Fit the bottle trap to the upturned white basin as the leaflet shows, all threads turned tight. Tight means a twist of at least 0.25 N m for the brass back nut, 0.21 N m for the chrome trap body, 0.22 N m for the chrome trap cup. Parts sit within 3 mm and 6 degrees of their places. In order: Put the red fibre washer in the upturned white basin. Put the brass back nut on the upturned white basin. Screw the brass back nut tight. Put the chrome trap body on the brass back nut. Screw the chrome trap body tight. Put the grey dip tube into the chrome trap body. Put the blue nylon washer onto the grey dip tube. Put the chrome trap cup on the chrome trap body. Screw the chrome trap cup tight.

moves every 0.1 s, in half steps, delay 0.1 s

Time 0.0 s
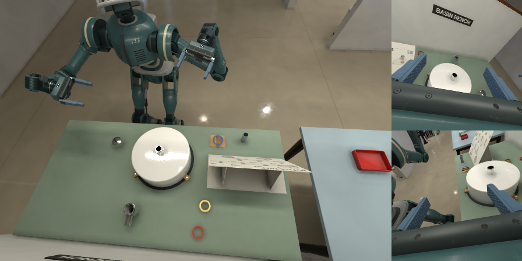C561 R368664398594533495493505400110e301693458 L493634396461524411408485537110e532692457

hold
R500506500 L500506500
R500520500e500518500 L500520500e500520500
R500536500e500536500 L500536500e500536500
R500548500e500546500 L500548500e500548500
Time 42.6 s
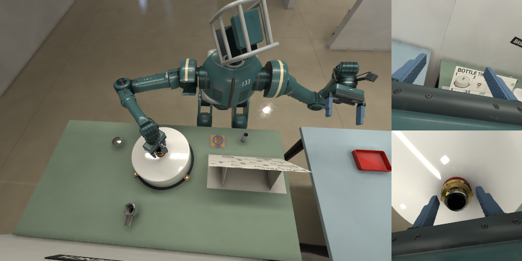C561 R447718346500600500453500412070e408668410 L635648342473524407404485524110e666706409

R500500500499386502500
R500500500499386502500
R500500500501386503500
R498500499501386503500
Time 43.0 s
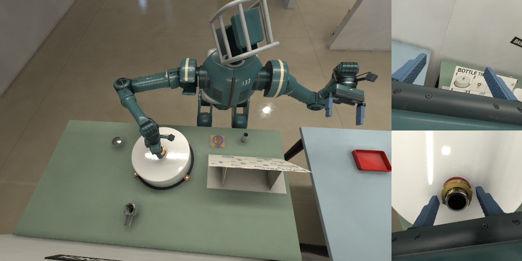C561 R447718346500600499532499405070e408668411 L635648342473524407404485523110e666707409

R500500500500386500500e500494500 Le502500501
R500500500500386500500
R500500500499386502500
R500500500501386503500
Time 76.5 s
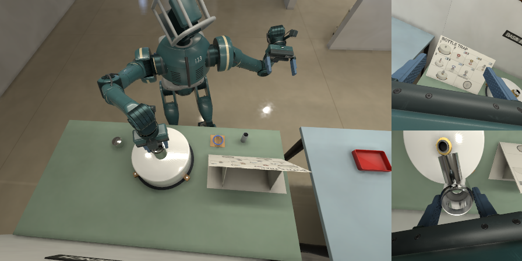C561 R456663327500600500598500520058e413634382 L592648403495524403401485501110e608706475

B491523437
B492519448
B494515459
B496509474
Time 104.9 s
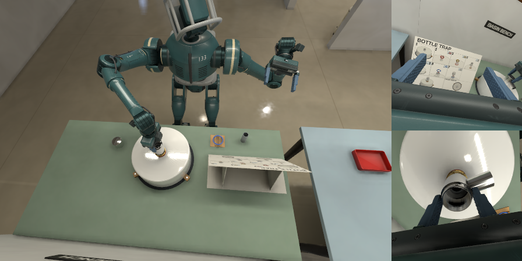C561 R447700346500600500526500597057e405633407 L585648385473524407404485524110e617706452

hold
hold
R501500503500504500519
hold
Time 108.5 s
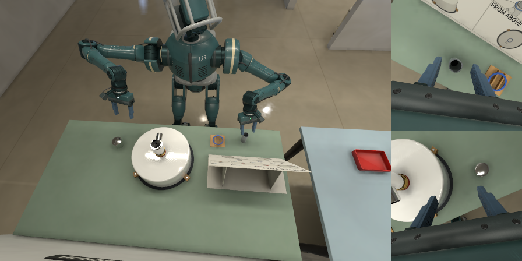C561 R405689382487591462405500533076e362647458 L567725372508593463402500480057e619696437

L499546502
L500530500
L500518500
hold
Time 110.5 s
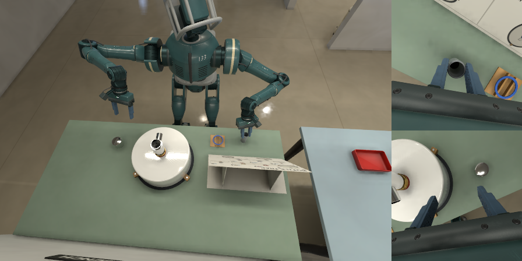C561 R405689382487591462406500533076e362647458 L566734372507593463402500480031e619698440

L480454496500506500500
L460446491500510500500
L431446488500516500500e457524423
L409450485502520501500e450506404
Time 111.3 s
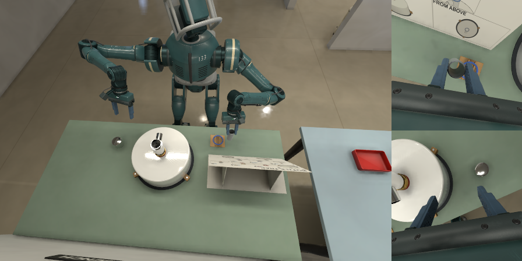C561 R405688382487591462406500533076e362647457 L540715367500593462400500502031e605697414

L399450482499524502500e444438423
L397450482501526503500e442430432
L397450482501526503500e437424440
L399450481499524502500e435430448
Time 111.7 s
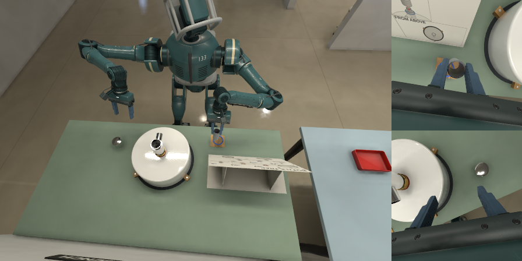C561 R405689382487591462406500533076e362648457 L519704363493593464402500520031e593685397

L399452481499524502500e426448455
L399452482499524502500
L397450482499526502500
L399452482497526501500
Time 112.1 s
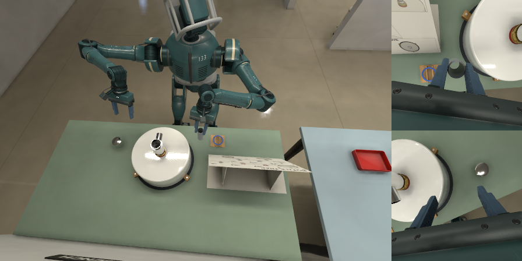C561 R405688382487591462406500533076e362647457 L498694360486593466407500537031e577673387

L399452482499524502500
L399452482499524502500
L399450481499524502500
L403452482497524501500
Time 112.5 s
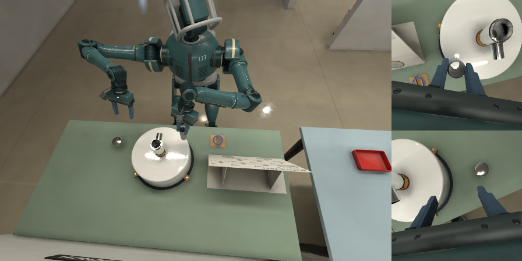C561 R405689382487591462406500533076e362647457 L476684356480593469415500553031e558665382

L413456484497522501500
L423462486497518501500
L446474490499514502500
L466484494499508502500
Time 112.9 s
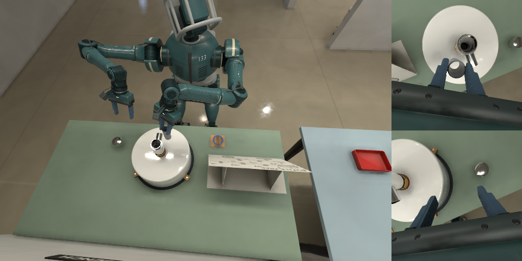C561 R405689382487591462406500533076e362647457 L459676353476593472424500565031e541657383

L486492496499504502500
hold
hold
hold
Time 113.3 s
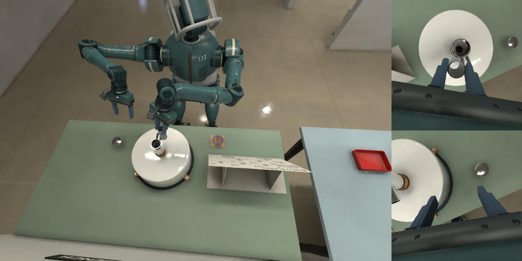C561 R405689382487591462406500533076e362647457 L456674353475593472426500567031e537656384

L489500491
L473500482
L456500475
L453502473
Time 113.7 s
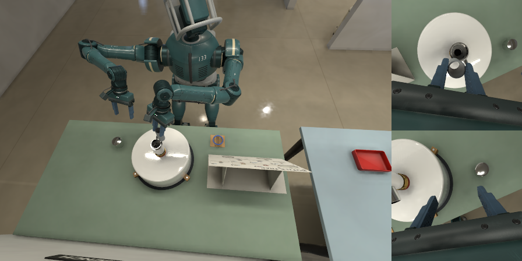C561 R405689382487591462406500533076e362647458 L452674350475593473426499567031e534655385

L464514478
L478530486
L492542494
L498546499
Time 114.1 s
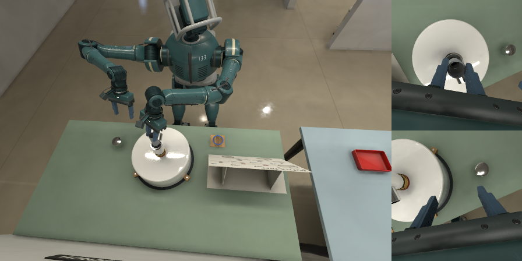C561 R405689382487591462406500533076e362647458 L445678346475593473426500567031e525655387

L500540500
L500532500
L500526500
L502526501
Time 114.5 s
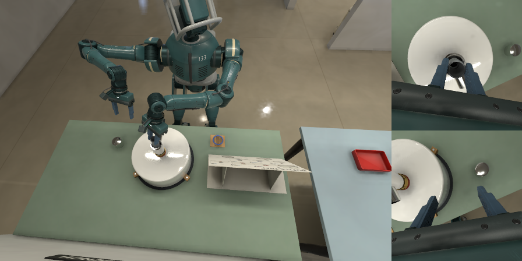C561 R405689382487591462406500533076e362647458 L445686346474593473426499567031e527659386

L500530500
L500532500
L500524500
L500514500
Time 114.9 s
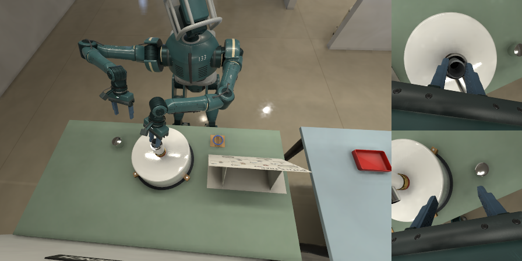C561 R405689382487591462406500533076e362647458 L446692346474593473426500567031e528663385

L500508500
hold
hold
L500504500501500498519
hold
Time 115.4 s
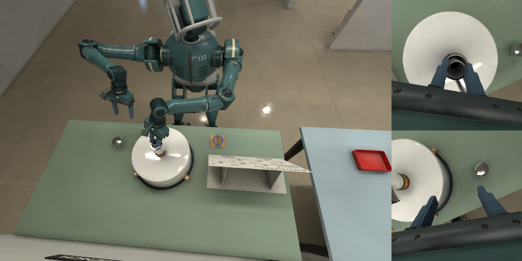C561 R405688382487591462406500533076e362647458 L446693346474593472426499567031e528664385

hold
hold
hold
hold
L500488500
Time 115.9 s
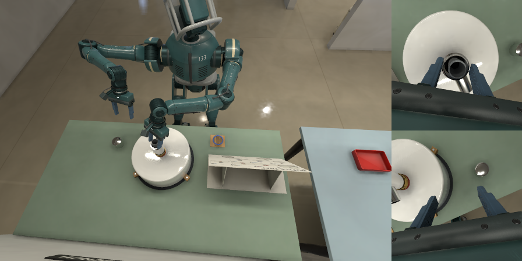C561 R405689382487591462406500533076e362647458 L446694346475593473426500567050e528664385

L500466500
L517452505499498502538
L544448515500492500500
L573456523500488500500e567494485
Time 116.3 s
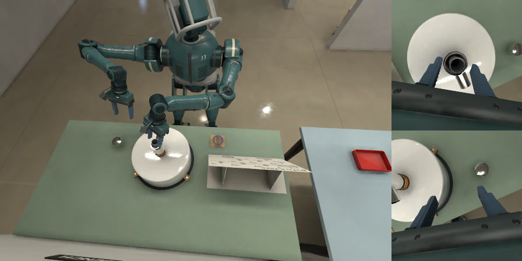C561 R405689382487591462406500533076e362647458 L448687347475593472425500567059e529661385

L591464531500484500500e581502485
L603476534502482501500
L605484534503482499500
L603494534503482499500e600492502
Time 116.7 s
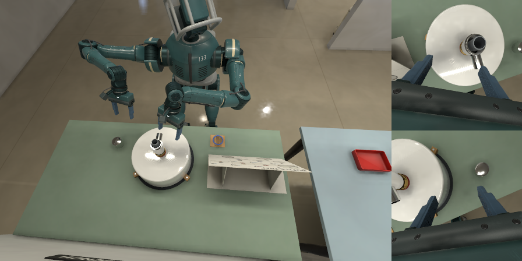C561 R405689382487591462406500533076e362648458 L467680353478592469418500557088e545661382

L597508533501484498500e597494507
L591522531501484498500e589510510
L583540529503486499500e580526513
L579556528503486499500
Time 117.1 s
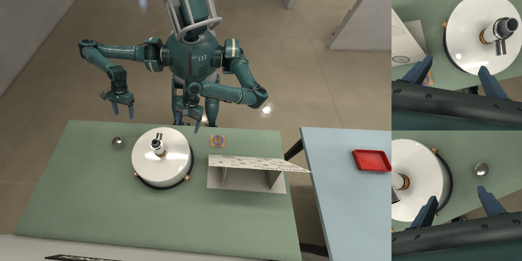C561 R405688382487591462405500533076e362647458 L487682360482592466412500548088e564661383

L574572525503488499500
L568584523501488498500
L568592523501488498500
L567592522501490498500
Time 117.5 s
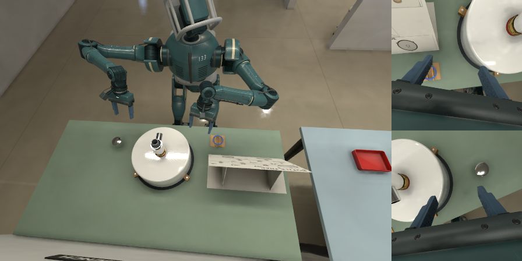C561 R405689382487591462406500533076e362647458 L502698365485593465408500539088e580669388

L567592522501490498500
L565594521500490500500
L567594522500488500500
L563588521500490500500
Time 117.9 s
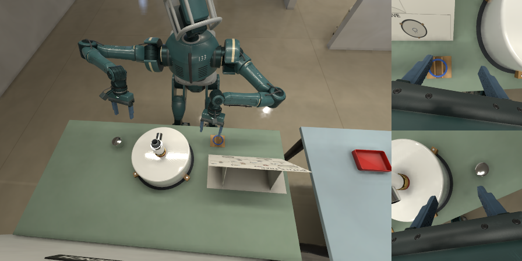C561 R405689382487591462406500533076e362647458 L515717369488592464405500532088e594679397

L557578520501492498500
L545562517501492498500
L528540510
L515522505
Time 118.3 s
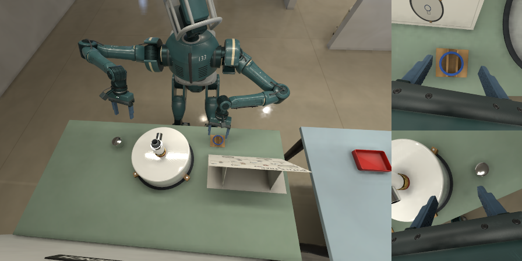C561 R405689382487591462406500533076e362647458 L526732373490593464403500526088e605685407

L506508502
L502502501
hold
hold
hold
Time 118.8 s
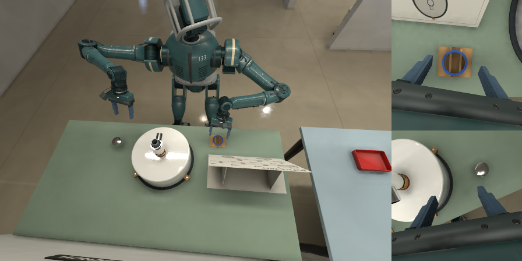C561 R405689382487591462406500533076e362647458 L527733373490593464403500526088e606686409

L500514500
L501530498
L500546500
L500554500
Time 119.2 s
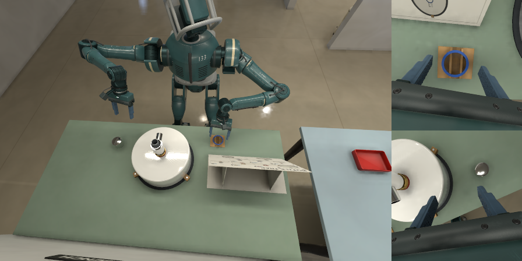C561 R405689382487591462406500533076e362647458 L527737373490593464403500526088e606687410

L500548500
L500538500
L500524500
L500512500
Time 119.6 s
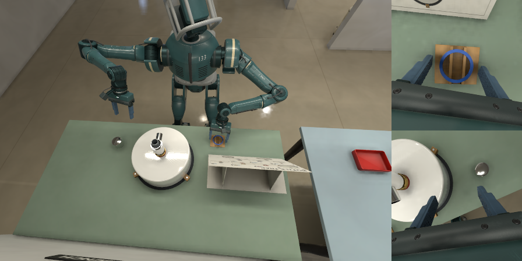C561 R405689382487591462406500533076e362647458 L527747373490593464403500526088e606692411

L500504500
hold
hold
L500500500500500500460
L500500500500500500460
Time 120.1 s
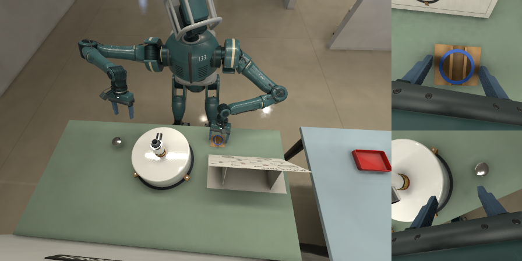C561 R405689382487591462406500533076e362647458 L527748373490593464403500526088e606692411

L500500500500500500460
L500500500500500500460
L500500500500500500460
L500500500500500500490
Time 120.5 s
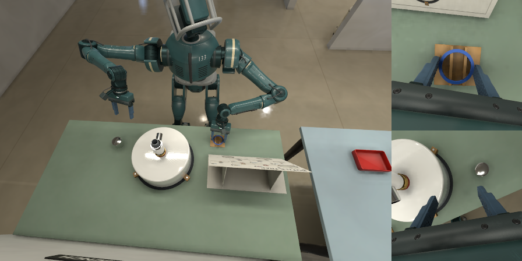C561 R405689382487591462406500533076e362647458 L527748373490593464403500526064e606692411

L500498500500500500490
L500486500500500500490
L496470498
L488448497
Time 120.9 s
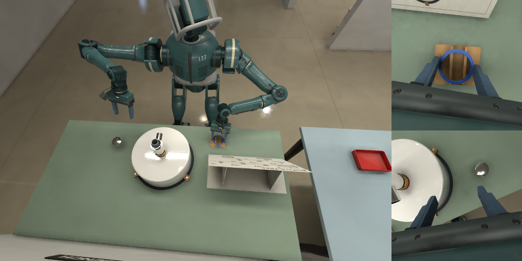C561 R405689382487591462406500533076e362647458 L527747373490593464403500526063e606692411

L477430492500504500500
L460414487500506500500
L447408481500508500500
L441408481502510501500
